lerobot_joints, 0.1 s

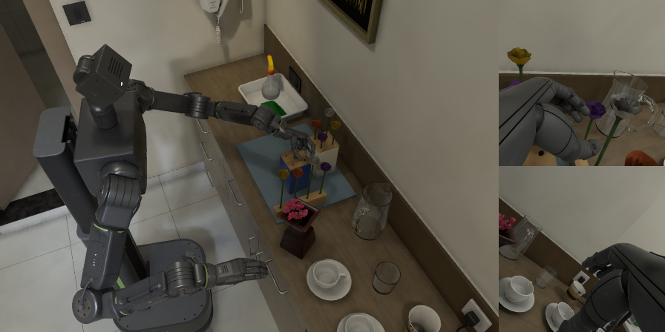R joints -33 38 54 133 71 -53 -9, 389 -429 294, 53 5 -85, 84 8 53, 81, tips 13 -10 103, 18 89 104, 3 90 105, -11 90 102, -24 88 86. L joints 49 21 -47 85 38 -46 77, 659 1 245, 18 -78 -60, -98 -21 -1, 30, tips 12 -18 105, 20 -61 105, 5 -61 105, -8 -34 56, -18 -33 50. Torso joints 749. Base. Camera 347 -972 1394, 7 64 -76, 99 -16 -4
{"right_j1.pos": -33.4, "right_j2.pos": 38.0, "right_j3.pos": 54.3, "right_j4.pos": 133.3, "right_j5.pos": 70.7, "right_j6.pos": -52.8, "right_j7.pos": -8.7, "right_grip.pos": 100, "right_thumb_x.pos": 12.5, "right_thumb_y.pos": -10.4, "right_thumb_z.pos": 103.3, "right_index_x.pos": 17.7, "right_index_y.pos": 89.0, "right_index_z.pos": 104.3, "right_middle_x.pos": 3.3, "right_middle_y.pos": 89.6, "right_middle_z.pos": 105.3, "right_ring_x.pos": -10.6, "right_ring_y.pos": 89.9, "right_ring_z.pos": 102.2, "right_little_x.pos": -23.6, "right_little_y.pos": 87.9, "right_little_z.pos": 85.7, "left_j1.pos": 49.4, "left_j2.pos": 21.3, "left_j3.pos": -47.3, "left_j4.pos": 84.8, "left_j5.pos": 38.1, "left_j6.pos": -45.5, "left_j7.pos": 76.5, "left_grip.pos": 38, "left_thumb_x.pos": 12.1, "left_thumb_y.pos": -17.8, "left_thumb_z.pos": 104.7, "left_index_x.pos": 19.6, "left_index_y.pos": -61.1, "left_index_z.pos": 105.3, "left_middle_x.pos": 5.1, "left_middle_y.pos": -60.7, "left_middle_z.pos": 105.1, "left_ring_x.pos": -8.4, "left_ring_y.pos": -33.6, "left_ring_z.pos": 55.5, "left_little_x.pos": -18.2, "left_little_y.pos": -32.7, "left_little_z.pos": 50.3, "t1.pos": 749.2, "forward.pos": 0.0, "left.pos": 0.0, "turn_left.pos": 0.0}

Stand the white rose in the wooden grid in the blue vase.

{"right_j1.pos": -33.4, "right_j2.pos": 38.0, "right_j3.pos": 54.3, "right_j4.pos": 133.3, "right_j5.pos": 70.7, "right_j6.pos": -52.7, "right_j7.pos": -8.8, "right_grip.pos": 100, "right_thumb_x.pos": 12.5, "right_thumb_y.pos": -10.3, "right_thumb_z.pos": 103.3, "right_index_x.pos": 17.8, "right_index_y.pos": 89.0, "right_index_z.pos": 104.3, "right_middle_x.pos": 3.3, "right_middle_y.pos": 89.6, "right_middle_z.pos": 105.3, "right_ring_x.pos": -10.6, "right_ring_y.pos": 89.9, "right_ring_z.pos": 102.2, "right_little_x.pos": -23.6, "right_little_y.pos": 87.8, "right_little_z.pos": 85.8, "left_j1.pos": 49.0, "left_j2.pos": 21.3, "left_j3.pos": -47.1, "left_j4.pos": 84.9, "left_j5.pos": 38.0, "left_j6.pos": -44.9, "left_j7.pos": 76.7, "left_grip.pos": 38, "left_thumb_x.pos": 12.2, "left_thumb_y.pos": -17.9, "left_thumb_z.pos": 104.7, "left_index_x.pos": 19.9, "left_index_y.pos": -60.5, "left_index_z.pos": 105.2, "left_middle_x.pos": 5.1, "left_middle_y.pos": -61.2, "left_middle_z.pos": 105.0, "left_ring_x.pos": -8.4, "left_ring_y.pos": -33.7, "left_ring_z.pos": 55.7, "left_little_x.pos": -18.0, "left_little_y.pos": -32.7, "left_little_z.pos": 50.3, "t1.pos": 749.2, "forward.pos": 0.0, "left.pos": -0.2, "turn_left.pos": 0.0}
